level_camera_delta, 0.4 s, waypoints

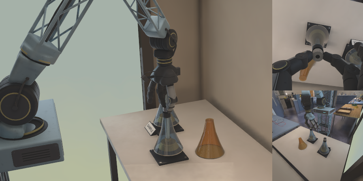R 77 670 1549, 0 100 1, -39 -1 92, 19, tips 0 -22 175, 30 94 176, 0 20 176, -30 95 176. Base. Camera 902, -2 36 93, 100 7 0

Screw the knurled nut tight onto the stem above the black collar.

R500501499499593500486t500525489i500500500m500464481r500500500 B500500500
